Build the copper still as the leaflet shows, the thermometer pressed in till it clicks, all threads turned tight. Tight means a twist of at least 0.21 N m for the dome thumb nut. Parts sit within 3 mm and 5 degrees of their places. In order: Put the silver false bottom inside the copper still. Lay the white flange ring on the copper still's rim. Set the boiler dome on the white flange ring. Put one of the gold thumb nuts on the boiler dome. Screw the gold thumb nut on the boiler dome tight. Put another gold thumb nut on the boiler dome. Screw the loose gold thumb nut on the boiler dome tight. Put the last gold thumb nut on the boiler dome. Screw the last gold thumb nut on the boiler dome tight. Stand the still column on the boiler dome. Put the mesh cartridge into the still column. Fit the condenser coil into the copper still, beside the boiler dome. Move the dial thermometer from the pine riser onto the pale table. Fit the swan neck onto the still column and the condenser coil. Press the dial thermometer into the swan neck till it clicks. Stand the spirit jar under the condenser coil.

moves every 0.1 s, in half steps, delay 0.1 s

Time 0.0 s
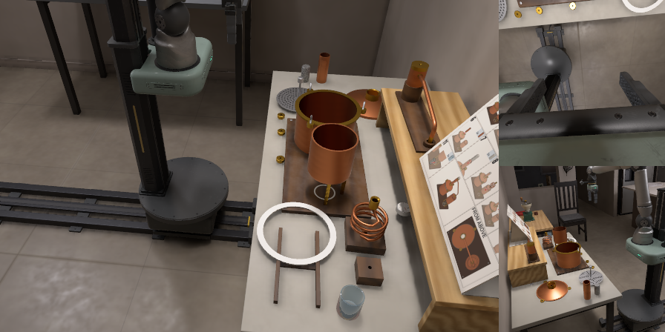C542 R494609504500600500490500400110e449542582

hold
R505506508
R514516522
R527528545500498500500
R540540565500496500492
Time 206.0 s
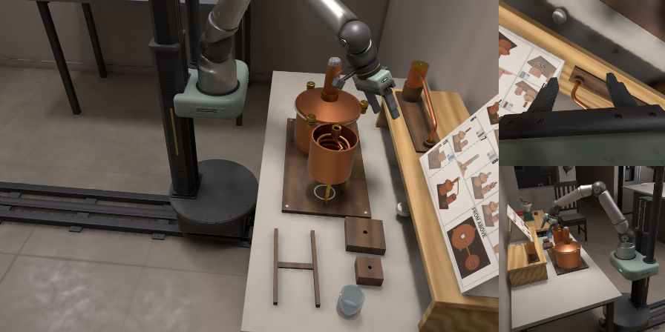C542 R598657484550585481471536589070e509576556

R515510512516532492500e505502504
R514506510514528493500e505502504
R510506508512524492500
R507506507510520493500
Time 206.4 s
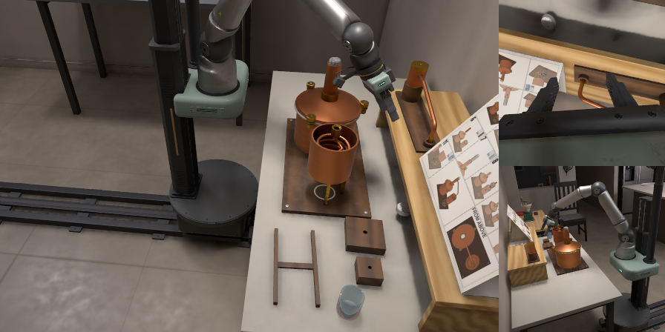C542 R601659487550584480497525597070e511576557

R506504506507514496500
R505502504505510497500
R504502502503508498500
hold
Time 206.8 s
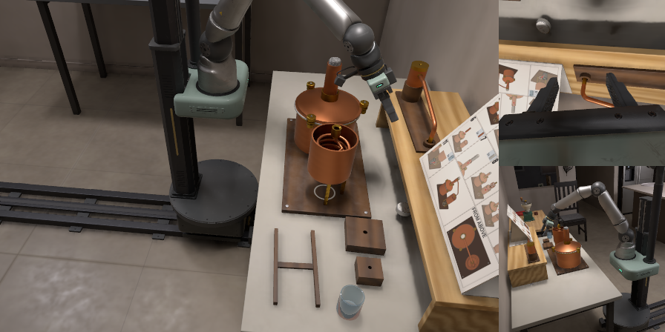C542 R603660488551583479509519598070e512576558

hold
hold
hold
R497516499502500503504
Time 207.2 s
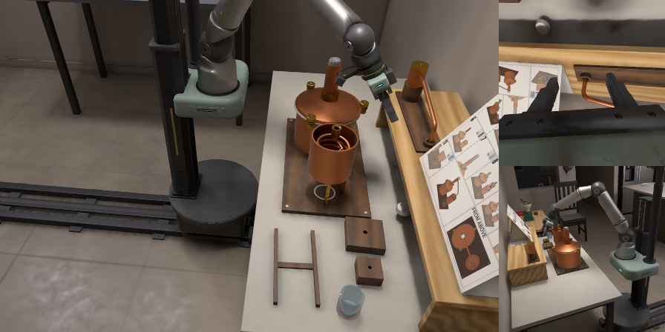C542 R603660488551583478511519598070e512576558

R493534500503502508500
R493556500502504511500
R490570499502504513500e525520484
R492574498502502513500
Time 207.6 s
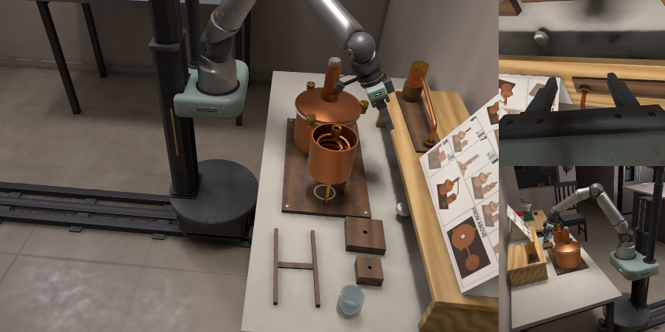C542 R602669488545587479512518598074e515578557

R493568497501502509500
R496562498499502506500
R499558496499502503500
R506556494
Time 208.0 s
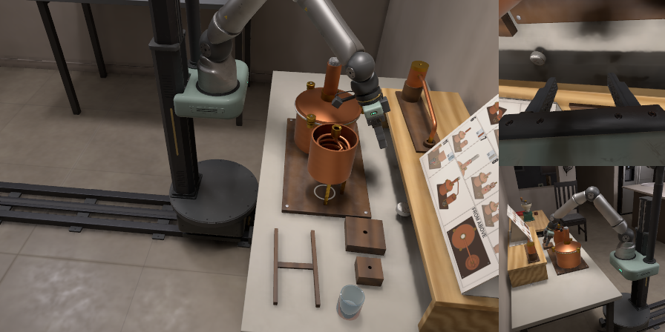C542 R600684487539589478512518598074e521583554

R508556490499504498500
R513552487496502498500
R515548483494500494500
R517544475491498494500
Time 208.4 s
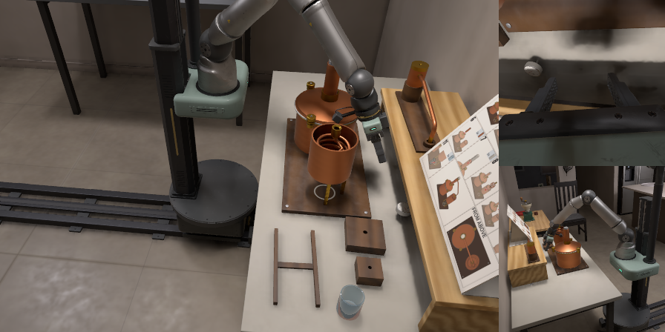C542 R603695485540589476513520597074e526589550

R515538469488496493500
R518532465486498490500
R517528460485504488500
R517524460485510488500
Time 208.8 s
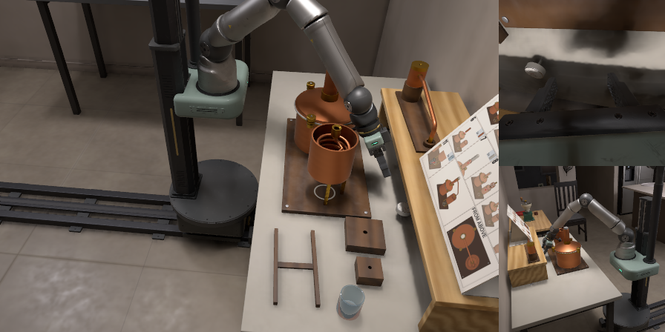C542 R606704478546583469514528595074e528595543

R515520461488514486500
R513518461490520485500
R510516460494522483500
R512514463495522482500
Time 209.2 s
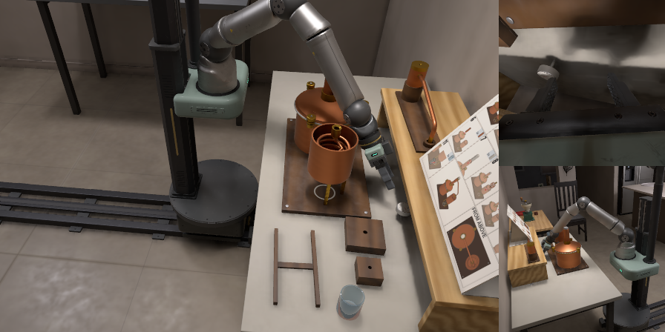C542 R610708469549575457529533590074e531601539

R505510461496524483500
R509510473497520485500
R506506477498516487500
R502504482501512490500
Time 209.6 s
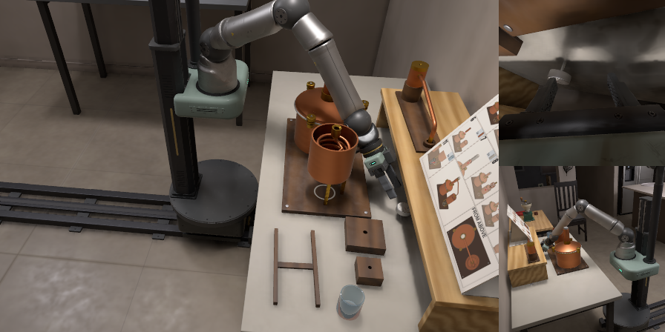C542 R611710462550568447546530583074e533606535

R501502490501508494500
hold
R502500499
hold
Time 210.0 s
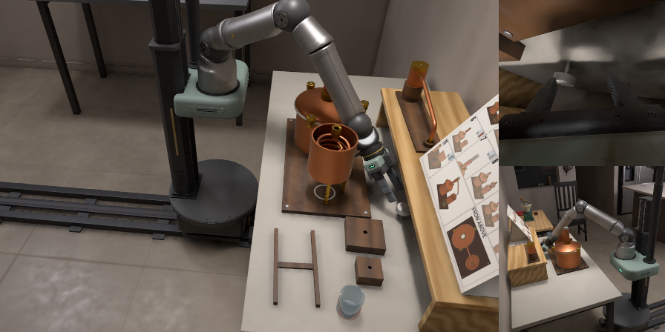C542 R612711460550567445552528581074e533608534

R500500500
hold
hold
R499502496499504498500
R501502490499508496500
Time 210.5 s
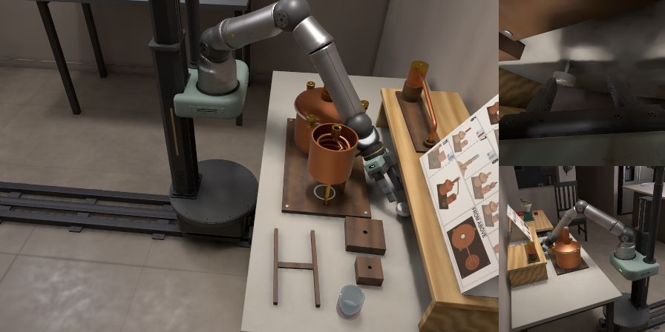C542 R612711460550566445552528581074e533608534

R503504486502510492500
R503504483501514487500e507514496
R503506479501516487500e511516498
R506504480501518487500e508518495
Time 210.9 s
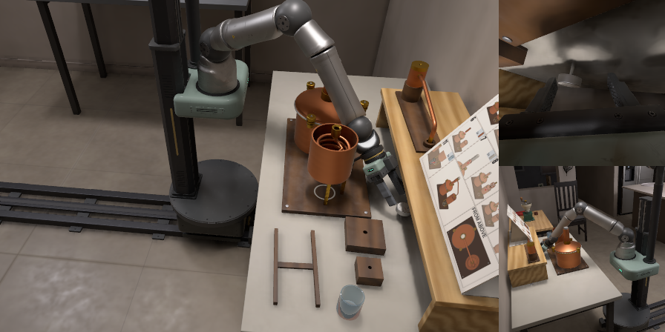C542 R612712456549563440562523575074e535611533

R504504476502518484500e506518491
R506504480502518484500e506518491
R506504480502518484500e505518492
R505504482505518485500
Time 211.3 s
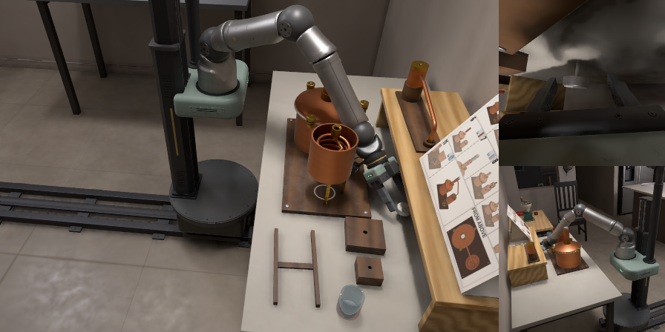C542 R613713452548559435573515567074e536614532

R505502482505516485500
R503502483503516486500
R502502484502514489500
R505500490501510490500
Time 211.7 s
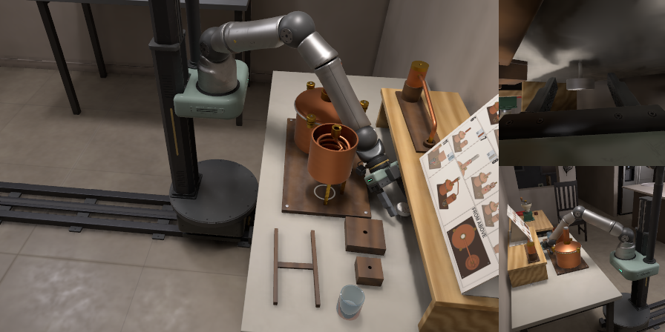C542 R614713447545556430583504556074e537619531

R503502493502506492500
R499502496502506496500
R501498497
hold
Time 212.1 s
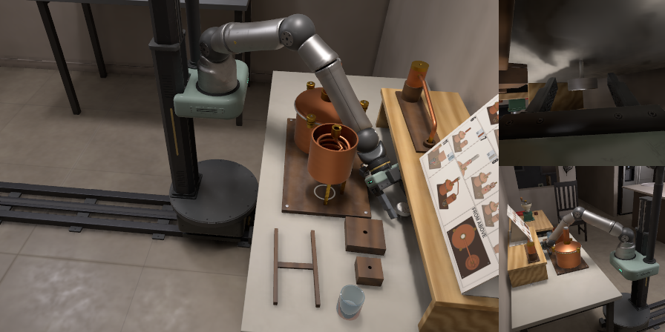C542 R615713446544555429585500553074e537620530

hold
R500500500500500500478
hold
hold
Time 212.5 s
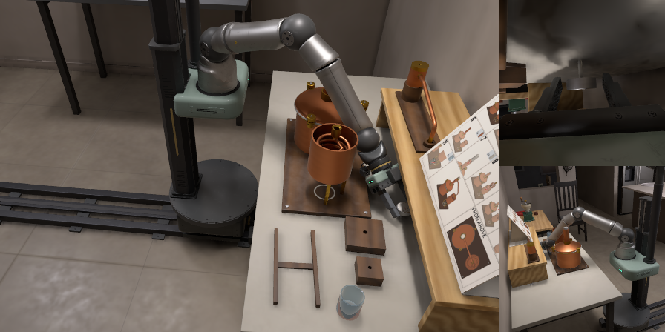C542 R615713446544555429585500553052e538620530

hold
R500500500500500500460
R500500500500500500460
R500500500500500500490
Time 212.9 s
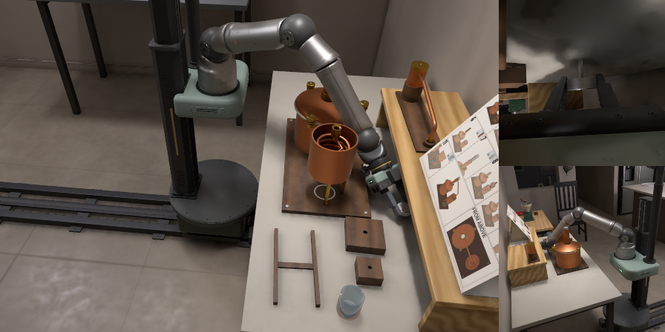C542 R615713446544555429585500553040e538620530

R500500500500500500490
R500500500500500500490
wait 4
R498498504499494503500
R498498508497490507500
R498494516494484513500
R500496522495478518500
